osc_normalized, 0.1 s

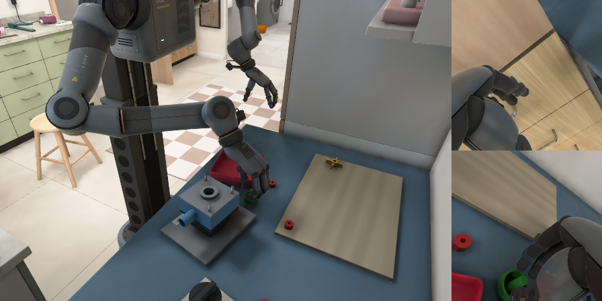R 519 -271 45, -1 0 -100, 97 -24 -1, 21, tips 16 28 124, 25 66 125, 6 66 125, -14 61 120. L 345 235 47, 1 0 -100, -100 0 -1, 96, tips 17 13 122, 29 -106 123, 6 -107 125, -18 -107 121. Camera 727 -861 580, -36 75 -56, 90 44 1

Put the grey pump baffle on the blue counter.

[0.002, -0.001, 0.033, 0.000, 0.000, 0.000, 0.51, 0.000, 0.000, 0.000, 0.000, 0.000, 0.000, 0.000, 0.000, 0.000, 0.000, 0.000, 0.000, 0.000, 0.000, 0.000, 0.000, 0.000, 0.000, -1.00, 0.000, 0.000, 0.000, 0.000, 0.000, 0.000, 0.000, 0.000, 0.000, 0.000, 0.000, 0.000]
